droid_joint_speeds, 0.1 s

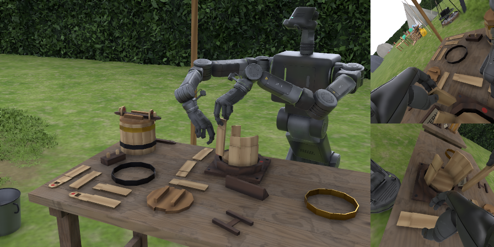R joints 93 44 -103 69 125 -72 -63, 517 -251 87, -18 -12 -98, 11 98 -14, 54, tips 16 12 125, 24 81 125, 6 81 125, -10 40 66, -22 39 59. L joints 78 -2 -56 69 34 -79 36, 618 -92 222, 13 -3 -99, -93 34 -13, 4, tips 15 -37 124, 24 -56 125, 6 -55 125, -10 -43 56, -22 -42 51. Torso joints 279. Base. Camera 1741 614 638, -75 -59 -31, -62 78 0

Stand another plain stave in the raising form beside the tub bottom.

[-0.19, 0.03, 0.17, -0.09, 0.12, -0.08, -0.81, 0.44, 0.000, 0.000, 0.000, 0.000, 0.000, 0.000, 0.000, 0.000, 0.000, 0.000, 0.000, 0.000, 0.000, 0.000, 0.000, 0.09, 0.00, -0.04, -0.22, 0.22, -0.01, 0.13, 1.00, 0.000, 0.000, 0.000, 0.000, 0.000, 0.000, 0.000, 0.000, 0.000, 0.000, 0.000, 0.000, 0.000, 0.000, 0.000, 0.008, 0.000, 0.000, 0.00]
